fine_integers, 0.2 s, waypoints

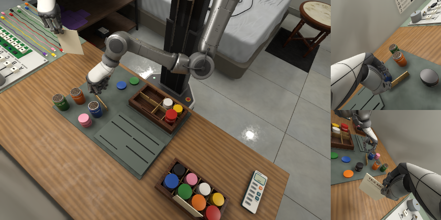R 524 -307 222, 1 0 -100, 77 64 1, 0, tips 18 46 133, 25 60 134, 7 58 132, -11 43 71. L 597 0 119, -1 0 -100, -96 27 1, 12, tips 16 -36 133, 25 -65 135, 6 -64 134, -11 -43 71. Base. Camera 858 465 770, -47 -24 -85, -59 80 10
52353,-30737,22188,13247,28443,62,0,1781,4571,13335,2454,5967,13405,728,5821,13242,-1066,4294,7137,59652,-22,11949,18927,-25040,-106,1196,1630,-3640,13332,2523,-6490,13485,642,-6421,13417,-1069,-4329,7061,0,0,0

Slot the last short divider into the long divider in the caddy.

52340,-30703,22204,13132,28495,175,0,2204,6593,12449,2291,4976,12996,615,4919,12763,-1064,4293,7145,60741,-3714,9132,19545,-24624,-3,1715,1565,-3392,13417,2558,-6659,13564,642,-6766,13530,-1070,-4343,7158,0,2,0
